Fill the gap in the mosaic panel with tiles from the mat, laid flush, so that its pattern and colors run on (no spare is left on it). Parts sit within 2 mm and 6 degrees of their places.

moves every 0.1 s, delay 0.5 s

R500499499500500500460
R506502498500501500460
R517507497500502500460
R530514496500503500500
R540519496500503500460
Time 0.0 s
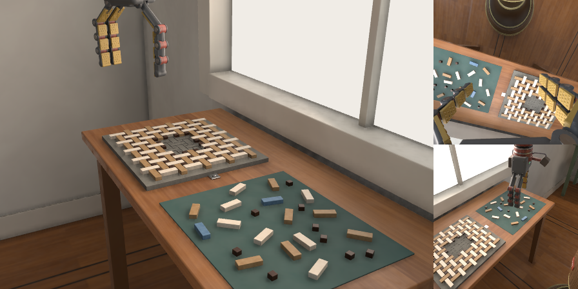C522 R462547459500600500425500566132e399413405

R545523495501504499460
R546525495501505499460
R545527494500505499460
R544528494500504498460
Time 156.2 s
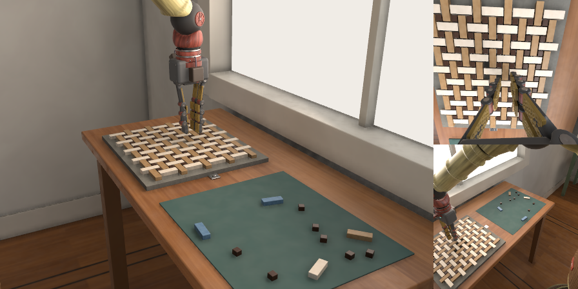C522 R483601536500600501582500558020e431473465

R530498456499488499500
R530498456499488499500
R529499457500488500500
R530498457500488500500
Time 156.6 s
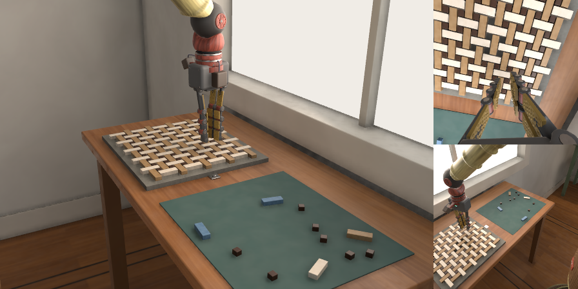C522 R494600520500600500571500570020e438468455

R530498457499488500500
R530498457499488499500
R529498458500489499500
R529498458500489500500
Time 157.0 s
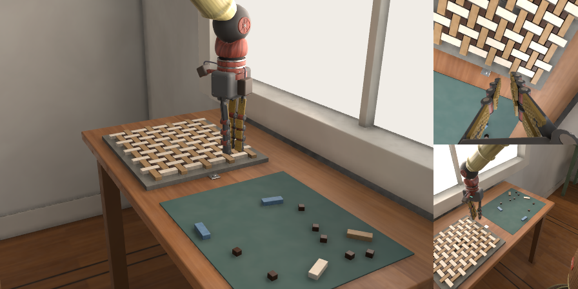C522 R509600499500600500555500583020e445465446

R529498458499488500500
R528499458499488499500
R525502462499488499500
R522505467500488499500
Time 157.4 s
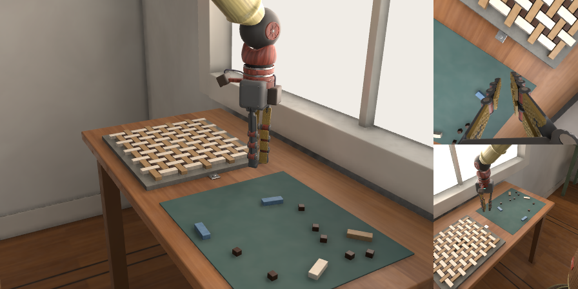C522 R523600481500600500539500592020e453465436

R516509476500489499500
R510512483499490500500
R504511492499493500500
R501508498500496499500
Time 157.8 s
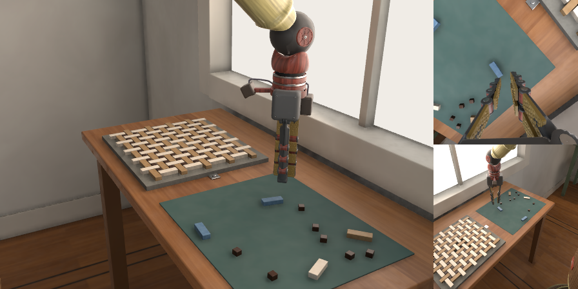C522 R536601463499600500522500597020e460467426

R499503500500498499500
hold
hold
hold
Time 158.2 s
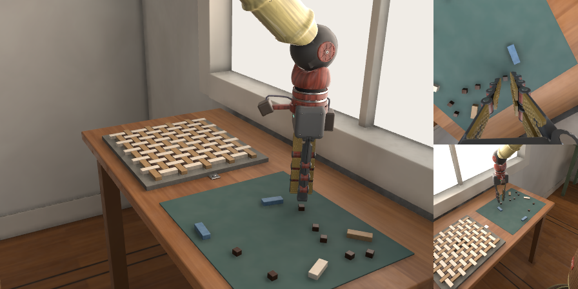C522 R542605454499600500508500600020e465472421

hold
R497498501
hold
hold
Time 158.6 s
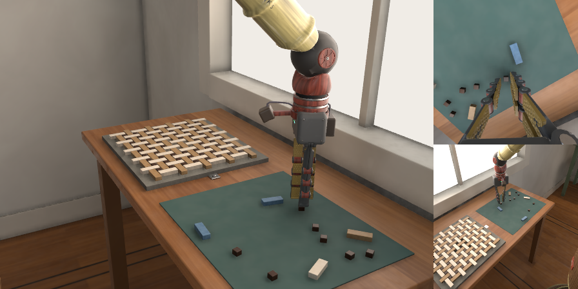C522 R543607453499600500504500600020e466473421

hold
R499502500
R499506500
R498507500
R499504500
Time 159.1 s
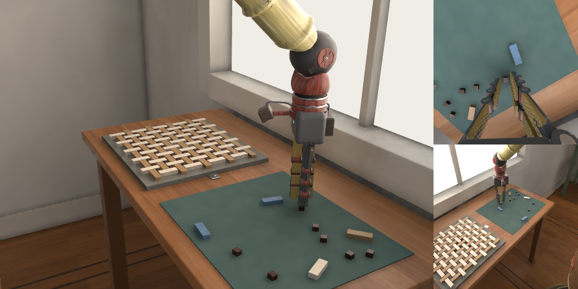C522 R543607454500600500504500600020e466473421

R499501500
R498500499
R498499499500500500489
Re504502503
hold
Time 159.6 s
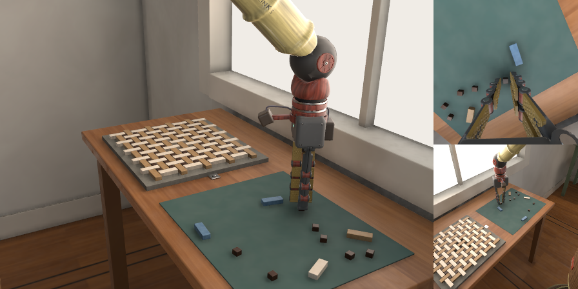C522 R543610454499600500504500600020e466475421

hold
hold
hold
hold
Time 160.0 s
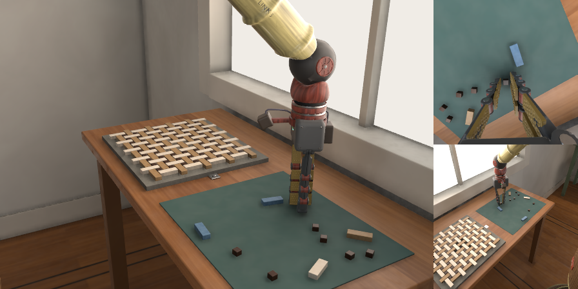C522 R542611454499600500504500600020e466476421

R499498500500500499497
hold
R499497500500500500500
hold
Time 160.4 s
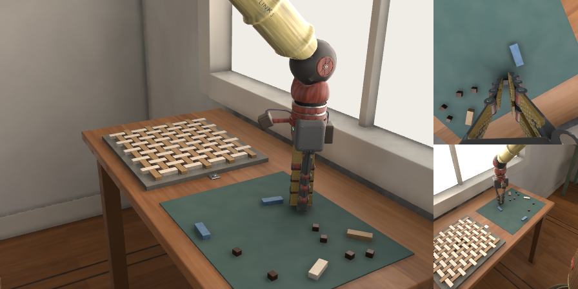C522 R542611454499600500504500600012e467475421

R499498500
hold
hold
hold
R498490500
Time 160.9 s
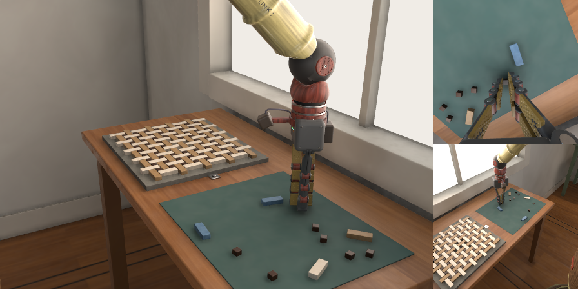C522 R543611454500600500504500600012e467475421

R496481502500499500500
R489474511500496500500
R480475521500495500500
R471482531500494500500
R465490537500494500500
R463496540500493500500
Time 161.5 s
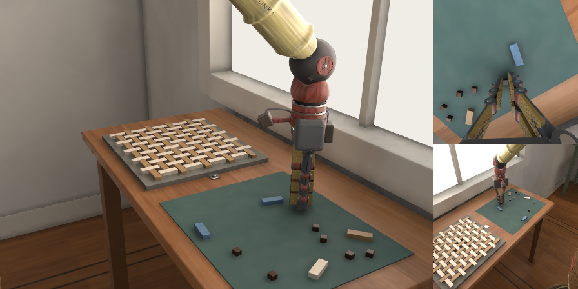C522 R543611454499600500504500600011e466474421

R463497541500493500500
R463498541500493501500
R463499540500494501500
R463498540500494500500
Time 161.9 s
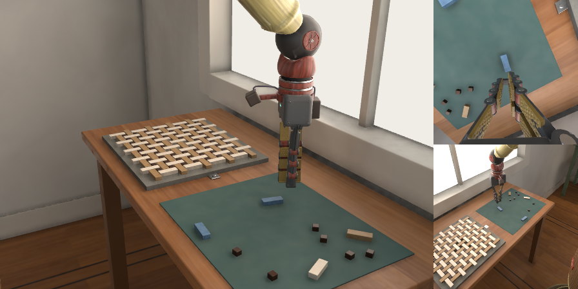C522 R535601462500600500497500600011e460466425

R463498540501494500500
R463498540501493500500
R463498540500493501500
R463498540500493501500
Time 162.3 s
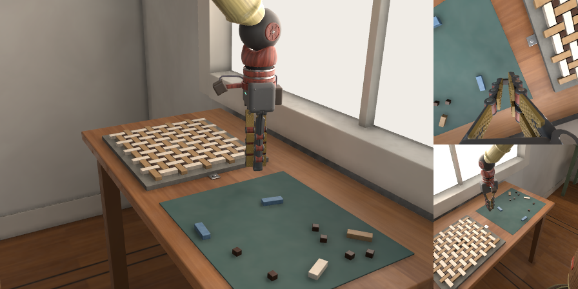C522 R519600480500600500487500599011e452462435

R464498540501494501500
R464499540501494500500
R464498540501494500500
R464498539501493500500
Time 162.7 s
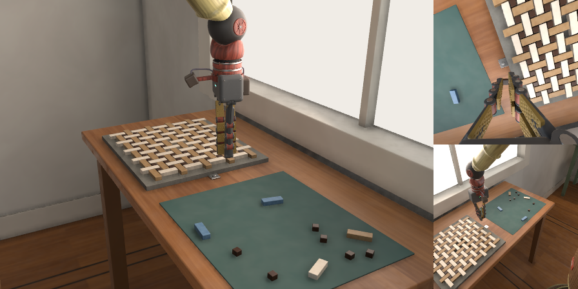C522 R504600497500600500478500597011e444461444

R465498538501493501500
R468501533500494501500
R474503528501494500500
R481506521501494500500
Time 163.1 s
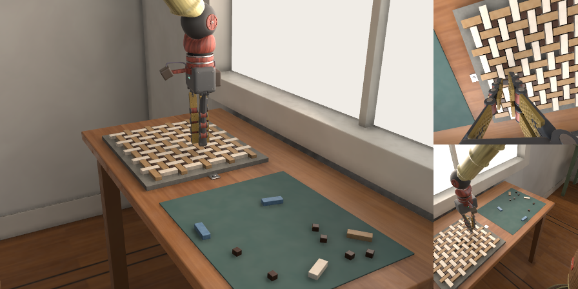C522 R488600515500600499468501595011e435462454

R487508514501494501500
R494508506501496501500
R498506500501498500500
R500502499
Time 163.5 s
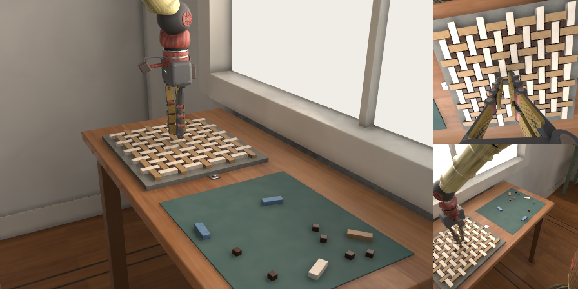C522 R473601532500600499459501591011e427465463

hold
hold
hold
hold
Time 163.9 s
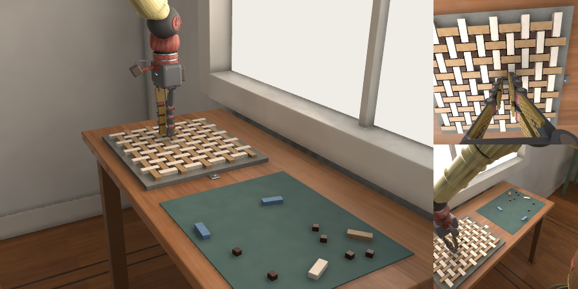C522 R466605539500600499452500588011e424470467

R501498498
R501498497
hold
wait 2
R500500499
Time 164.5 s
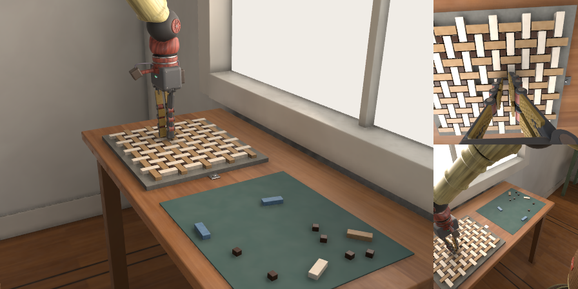C522 R466606539500600500451500587011e424470467

R501502499
R500502499
R500501499500499500505
R500500498
R500499498500500500500
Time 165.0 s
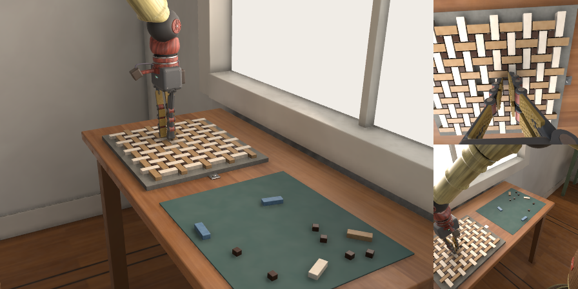C522 R467606538500600500451500587011e424470467

hold
hold
hold
hold
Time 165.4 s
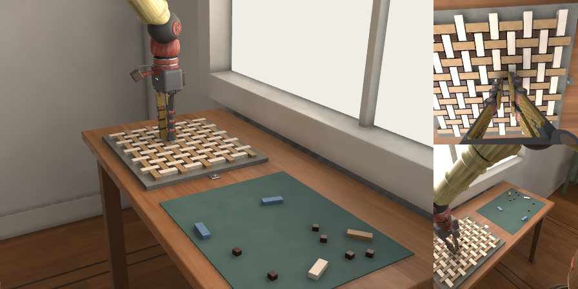C522 R467607539500600500451500587011e425471467

hold
R497496503
R495494507
R496496507
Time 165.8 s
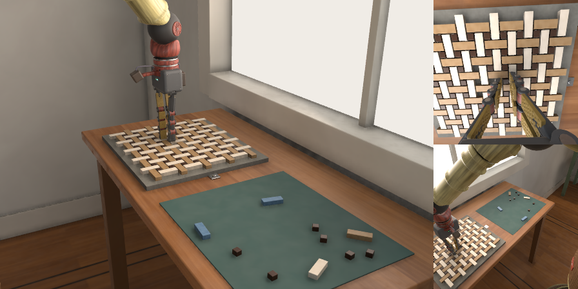C522 R467607538500600500451500587017e425471467

R498500503
R499502500
R500501499
R500500498
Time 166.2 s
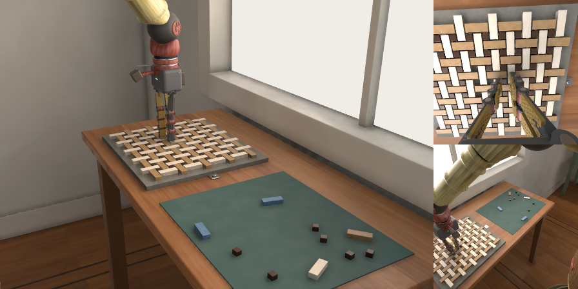C522 R467607539500600500451500587017e424471468

hold
hold
R501492496500500500504
R502484492
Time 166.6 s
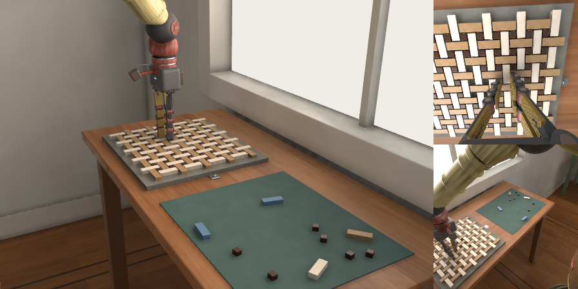C522 R465607542500600500451500587017e424472469

R506480481500499500500
R510483467500498500500
R515489455500498500500
R518494448500498500500
R518498445
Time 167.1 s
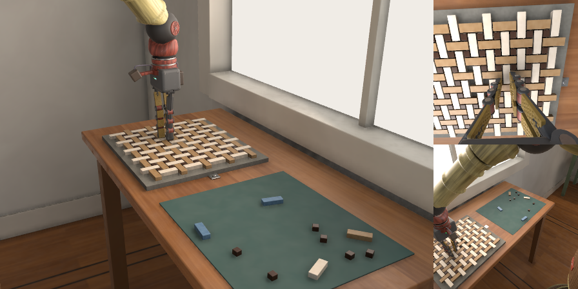C522 R465607541500600500451500587017e424472469

R518498445499498500500
R518498445499498500500
R518498446499498500500
R518498445499498500500
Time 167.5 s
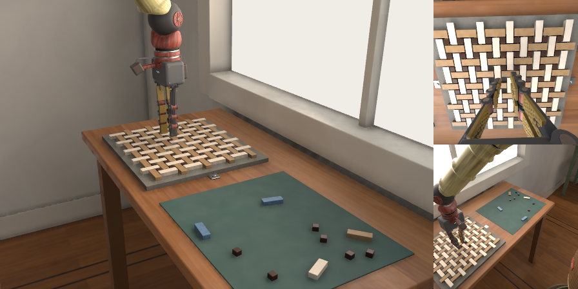C522 R470600529500600500449500586021e426462461

R518498445499498500500
R518499445499498500500
R518499445499498500500
R518498446499498500500
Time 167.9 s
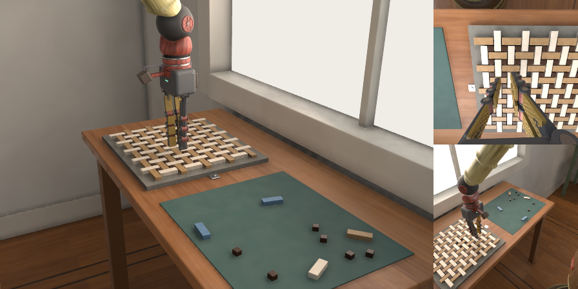C522 R478600505500600501447500585021e430454449

R518498446499498500500
R518499445499498500500
R518499445499498499500
R518498446500498499500
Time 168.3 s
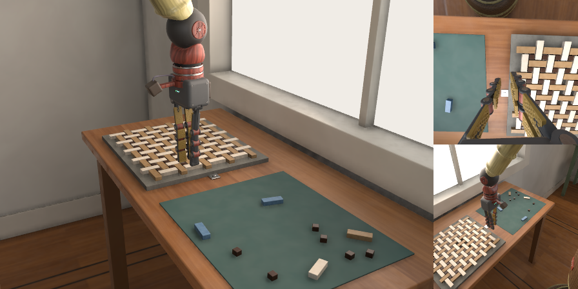C522 R486600482500600500444499583021e436449437

R517498446499498500500
R518499446499498500500
R518499448499498499500
R515502454499498499500
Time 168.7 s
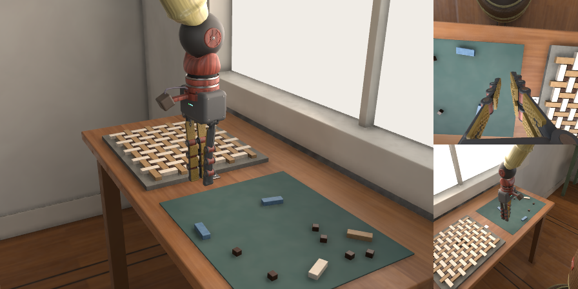C522 R494600458499600500442499581021e441447424

R512504462499498499500
R509509472499498500500
R506512481499498500500
R502511490
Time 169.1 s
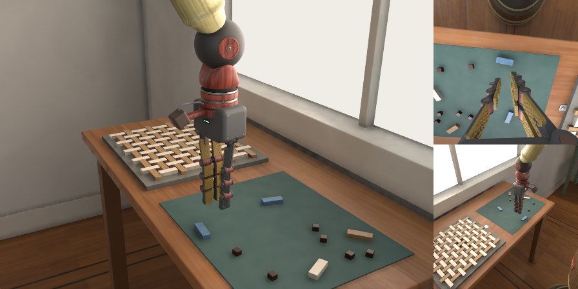C522 R502600435499600501439499579021e446445411

R500507497
R499503500
R498500500
hold
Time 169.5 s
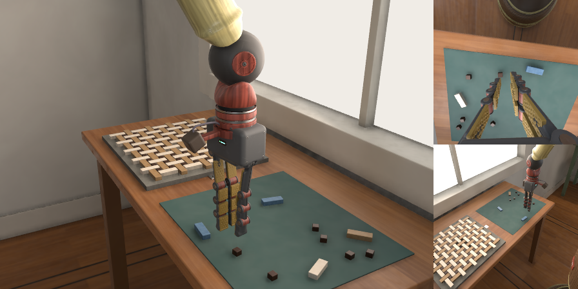C522 R508603418499600501437499577021e450447402

hold
hold
hold
R499499501
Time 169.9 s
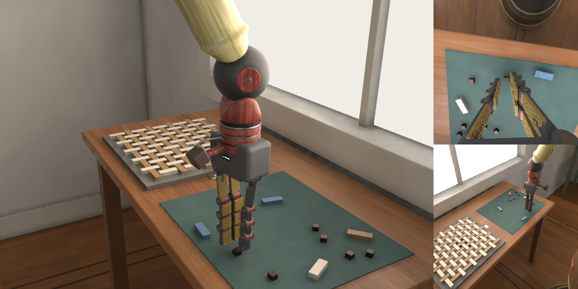C522 R509607416499600500436499577021e453450401

R498499501
hold
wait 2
R499502500
R499506500
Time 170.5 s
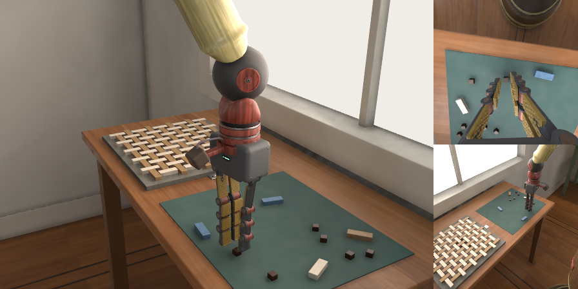C522 R509607416499600500436500577021e453450402

R498506500
R499503500
R499501500
R498500500
hold
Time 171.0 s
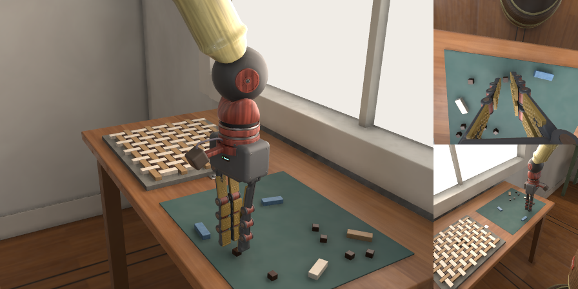C522 R509608416499600500436500577021e453451402

R498499500500500500488
hold
hold
hold
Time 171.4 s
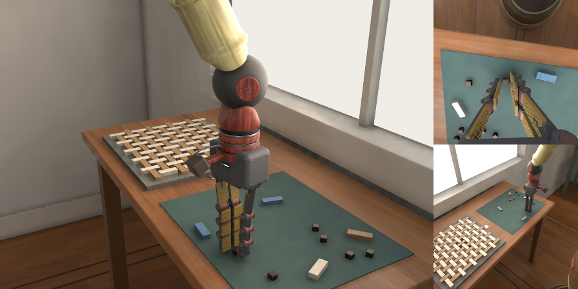C522 R509610416499600500436500577021e454452402

hold
R499498500
hold
hold
R499490500
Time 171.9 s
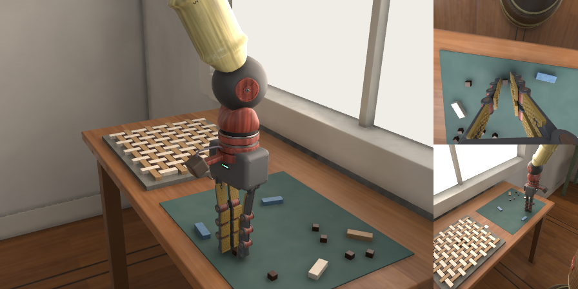C522 R509611416499600500436500577020e454453402

R498481503
R495475514500501499500
R492476527
R489483540500502500500
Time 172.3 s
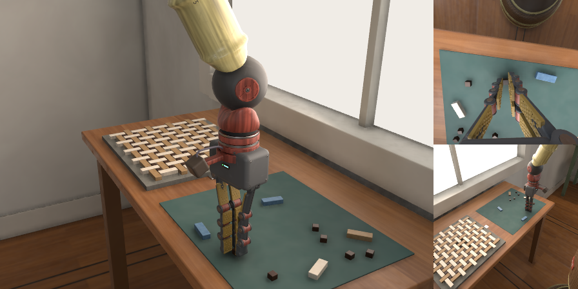C522 R509611416499600500436499577011e454453402

R487490548
R486496552500502500500
R486498552500502500500
R485499551501502501500
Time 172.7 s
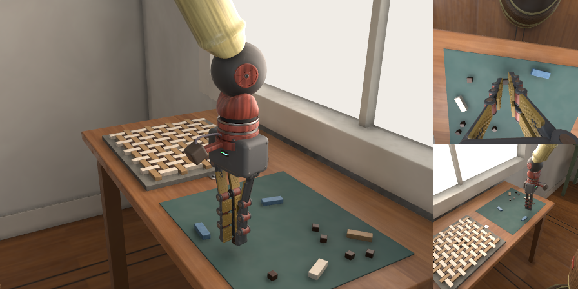C522 R508605418500600500436500577011e451448403

R485498550501502501500
R486498551501502500500
R486498552501502500500
R486499552501502500500
